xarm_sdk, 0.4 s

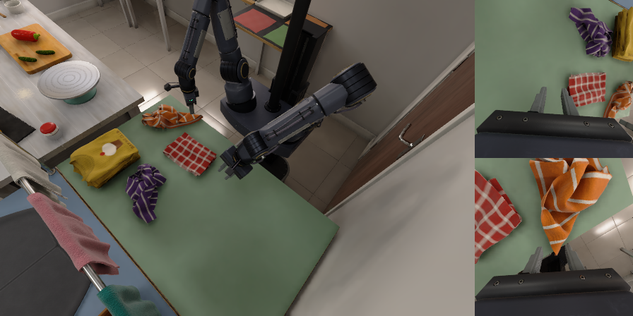R 286 -283 897, 0 0 -100, -50 -87 0, 44. L 468 110 970, 27 -33 -91, -5 -94 33, 29. Base. Camera 773 366 1747, -43 -29 -86, -65 75 7
right.set_servo_cartesian([286.4, -282.8, 896.5, 180.0, -0.2, -30.1])
right.set_gripper_position(342)
left.set_servo_cartesian([468.1, 109.6, 970.1, 160.1, -15.5, 2.6])
left.set_gripper_position(222)
base.move(0.0, 0.0, 0.0)

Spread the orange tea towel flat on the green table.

right.set_servo_cartesian([277.8, -280.3, 881.1, 180.0, 0.0, -29.5])
left.set_servo_cartesian([468.2, 109.5, 970.1, 160.2, -15.5, 2.6])
base.move(-0.1, -0.1, 0.0)
